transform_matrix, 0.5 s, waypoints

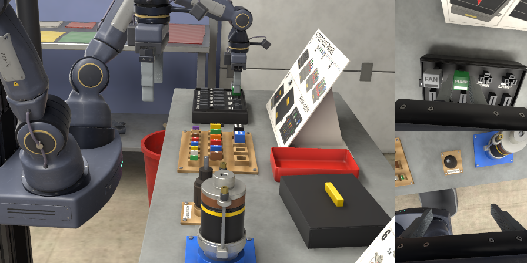R 325 -328 292, 0 0 -100, 0 -100 0, 110. L 488 404 76, 0 0 -100, 5 -100 0, 27. Base. Camera 477 -1353 596, -6 93 -36, 100 7 2
right matrix: 1.000 0.000 -0.002 0.325 0.000 -1.000 -0.001 -0.328 -0.002 0.001 -1.000 0.292; gripper: 0.110
left matrix: 0.999 0.052 -0.003 0.488 0.052 -0.999 -0.004 0.404 -0.004 0.004 -1.000 0.076; gripper: 0.027
base: 0.000 0.000 0.000

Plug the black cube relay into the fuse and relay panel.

right matrix: 1.000 0.000 -0.002 0.326 0.000 -1.000 0.000 -0.328 -0.002 0.000 -1.000 0.291
left matrix: 0.999 0.052 -0.003 0.488 0.052 -0.999 -0.007 0.404 -0.003 0.006 -1.000 0.083; gripper: 0.042
